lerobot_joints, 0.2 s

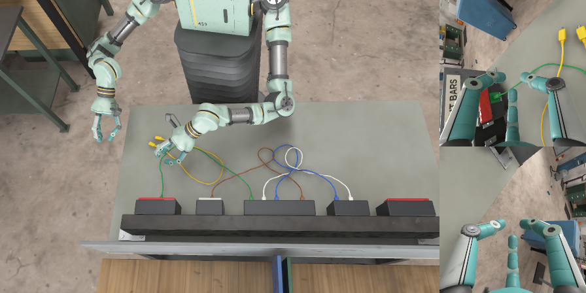R joints 40 45 -28 120 64 -106 135, 596 -310 995, 77 -4 -63, 27 -88 39, 29, tips 0 -23 147, 19 11 147, -20 11 147. L joints 58 17 -55 94 73 -71 86, 613 -76 968, 45 -66 -60, -88 -25 -40, 30, tips 0 23 146, 20 -11 147, -19 -11 147. Torso joints 365. Base. Camera 987 297 1988, -40 -16 -90, -23 97 -7
{"right_j1.pos": 40.4, "right_j2.pos": 44.9, "right_j3.pos": -27.6, "right_j4.pos": 120.4, "right_j5.pos": 64.0, "right_j6.pos": -106.1, "right_j7.pos": 135.3, "right_grip.pos": 21, "right_thumb_x.pos": 0.0, "right_thumb_y.pos": -22.7, "right_thumb_z.pos": 146.7, "right_index_x.pos": 19.3, "right_index_y.pos": 11.5, "right_index_z.pos": 146.7, "right_middle_x.pos": -19.7, "right_middle_y.pos": 11.4, "right_middle_z.pos": 146.9, "left_j1.pos": 58.1, "left_j2.pos": 16.5, "left_j3.pos": -54.9, "left_j4.pos": 94.2, "left_j5.pos": 72.7, "left_j6.pos": -71.2, "left_j7.pos": 85.9, "left_grip.pos": 21, "left_thumb_x.pos": 0.0, "left_thumb_y.pos": 23.4, "left_thumb_z.pos": 146.5, "left_index_x.pos": 19.7, "left_index_y.pos": -11.2, "left_index_z.pos": 146.8, "left_middle_x.pos": -19.5, "left_middle_y.pos": -11.4, "left_middle_z.pos": 146.9, "t1.pos": 365.1, "forward.pos": 0.0, "left.pos": 0.0, "turn_left.pos": 0.0}

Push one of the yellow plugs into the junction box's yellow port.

{"right_j1.pos": 40.4, "right_j2.pos": 44.9, "right_j3.pos": -27.6, "right_j4.pos": 120.3, "right_j5.pos": 64.0, "right_j6.pos": -106.1, "right_j7.pos": 135.3, "right_grip.pos": 21, "right_thumb_x.pos": 0.0, "right_thumb_y.pos": -22.5, "right_thumb_z.pos": 146.7, "right_index_x.pos": 19.6, "right_index_y.pos": 11.6, "right_index_z.pos": 146.8, "right_middle_x.pos": -19.6, "right_middle_y.pos": 12.1, "right_middle_z.pos": 147.0, "left_j1.pos": 57.9, "left_j2.pos": 15.9, "left_j3.pos": -55.9, "left_j4.pos": 89.5, "left_j5.pos": 84.5, "left_j6.pos": -67.6, "left_j7.pos": 67.4, "left_grip.pos": 21, "left_thumb_x.pos": 0.0, "left_thumb_y.pos": 23.4, "left_thumb_z.pos": 146.6, "left_index_x.pos": 19.7, "left_index_y.pos": -11.3, "left_index_z.pos": 146.8, "left_middle_x.pos": -19.9, "left_middle_y.pos": -11.6, "left_middle_z.pos": 146.9, "t1.pos": 365.1, "forward.pos": -0.2, "left.pos": -0.1, "turn_left.pos": 0.0}
